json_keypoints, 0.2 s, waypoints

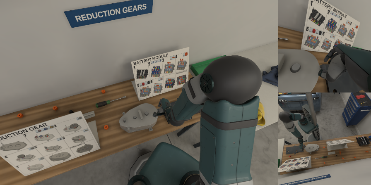R 329 319 93, -10 27 -96, 90 43 3, 5, tips 17 32 106, 18 61 108, 7 44 74. Base. Head 38 59. Camera -7 215 841, 40 32 -86, 62 -79 0
{"arm": {"points": [341.3, 286.5, 207.9, 317.7, 313.8, 92.7, 340.3, 324.6, 93.4], "thumb": [17.3, 32.5, 106.1], "index": [18.1, 61.2, 108.0], "middle": [6.7, 43.9, 74.0]}, "base": [0.0, 0.0, 0.000], "head": [0.667, 1.030]}

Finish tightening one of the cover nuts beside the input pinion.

{"arm": {"points": [340.6, 287.0, 257.7, 316.9, 312.7, 142.2, 339.8, 324.0, 142.9], "thumb": [17.4, 32.5, 106.1], "index": [18.1, 61.9, 109.0], "middle": [6.6, 44.1, 72.6]}}
